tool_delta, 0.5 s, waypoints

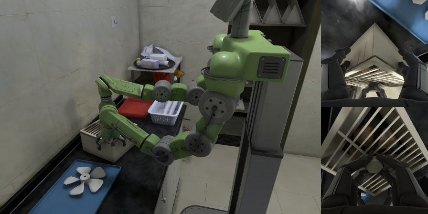R -291 641 1096, 1 100 -1, 96 0 29, 6, tips 20 -11 145, 18 12 145, -18 10 146, -18 -11 146. L -261 691 983, -12 91 41, -96 0 -27, 112, tips 18 64 147, 18 -64 147, -18 -70 144, -18 70 145. Base. Camera 788, 0 43 90, 100 0 0

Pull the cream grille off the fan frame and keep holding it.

R495498490500495501494t499525485i500462475m500464474r500538473 L508499492500500499491t500494500i500508500m500507503r500494502 B500500500
